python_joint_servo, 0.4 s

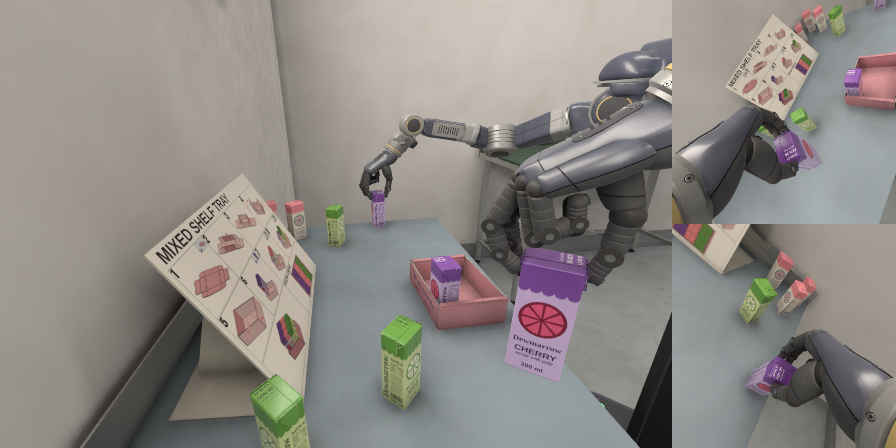R joints 53 73 -65 60 65 -65 -4, 644 -411 993, 0 0 -100, 100 6 0, 34, tips 15 21 124, 24 70 125, 7 70 125, -10 40 61, -20 39 55. L joints 49 82 -44 66 77 -94 -25, 584 334 1143, 0 0 -100, -82 58 0, 43, tips 15 -18 124, 24 -75 125, 6 -76 125, -10 -43 56, -22 -42 51. Torso joints 603. Base. Camera 774 585 1293, 1 -93 -37, -100 2 -7
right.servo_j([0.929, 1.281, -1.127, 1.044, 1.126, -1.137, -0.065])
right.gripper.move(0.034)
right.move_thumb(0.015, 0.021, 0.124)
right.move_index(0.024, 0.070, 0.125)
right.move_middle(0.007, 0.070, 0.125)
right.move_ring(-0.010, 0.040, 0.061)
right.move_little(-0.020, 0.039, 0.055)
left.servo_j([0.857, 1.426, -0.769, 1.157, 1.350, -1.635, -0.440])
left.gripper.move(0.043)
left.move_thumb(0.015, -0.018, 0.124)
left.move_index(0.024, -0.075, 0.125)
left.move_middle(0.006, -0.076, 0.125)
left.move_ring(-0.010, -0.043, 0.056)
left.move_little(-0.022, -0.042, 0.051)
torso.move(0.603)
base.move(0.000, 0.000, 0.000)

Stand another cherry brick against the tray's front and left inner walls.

right.servo_j([0.932, 1.314, -1.122, 1.066, 1.140, -1.170, -0.041])
right.gripper.move(0.020)
right.move_thumb(0.016, 0.033, 0.122)
right.move_index(0.023, 0.065, 0.124)
right.move_middle(0.006, 0.065, 0.124)
right.move_ring(-0.010, 0.040, 0.058)
right.move_little(-0.021, 0.039, 0.052)
left.servo_j([0.858, 1.428, -0.768, 1.159, 1.351, -1.636, -0.439])
left.gripper.move(0.028)
left.move_thumb(0.015, -0.030, 0.122)
left.move_index(0.023, -0.069, 0.125)
left.move_middle(0.006, -0.069, 0.123)
left.move_little(-0.022, -0.042, 0.050)
